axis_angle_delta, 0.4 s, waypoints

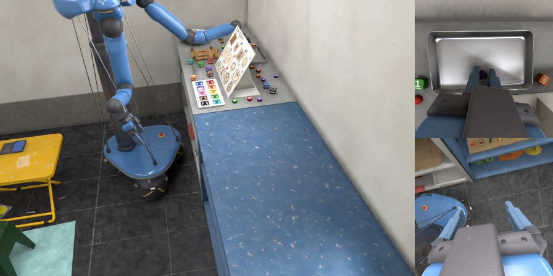R 259 -464 773, 40 16 -90, 38 -93 0, 94. L 673 494 807, 42 9 -90, 20 -98 0, 23. Base. Camera 972 -1713 1884, -21 74 -63, 97 24 -4

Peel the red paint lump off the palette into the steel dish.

right position: 0.0 0.0 0.1; rotation: 0.98 -0.09 -0.17 0.3
left position: -0.7 -0.2 2.4; rotation: -0.06 -1.00 -0.01 0.8; gripper: 2.7
base: 0.0 0.0 0.0
